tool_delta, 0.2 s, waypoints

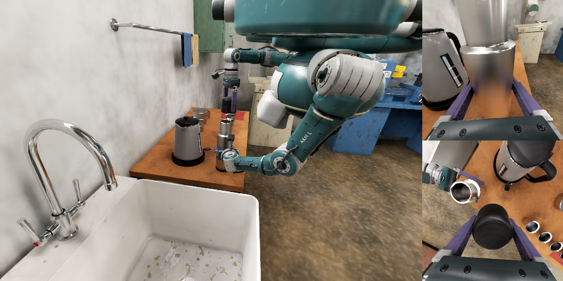R 92 268 905, 0 100 0, -37 0 93, 72. L 72 448 824, -6 26 96, 100 0 6, 72. Camera 1357, 1 44 90, 100 -2 0

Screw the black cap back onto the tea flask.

R500500500500500500491 L500500499500500500492
